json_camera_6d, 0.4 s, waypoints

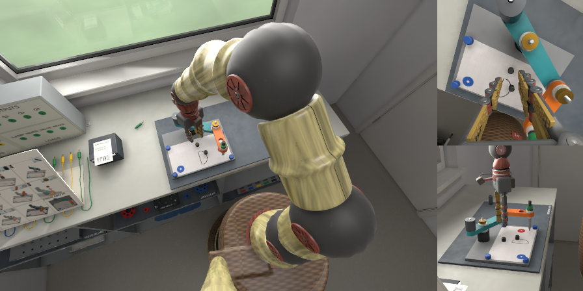R -103 -44 859, 0 44 90, 69 -65 32, 34. Camera 875, 0 -44 -90
{"arm": {"position": [-0.103, -0.044, 0.859], "rotation": [-0.720, -0.620, 0.311, 0.694, -0.646, 0.319], "gripper": 0.034}}

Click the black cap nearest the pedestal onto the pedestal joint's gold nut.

{"arm": {"position": [-0.102, -0.023, 0.902], "rotation": [-0.719, -0.624, 0.306, 0.695, -0.644, 0.320], "gripper": 0.034}}
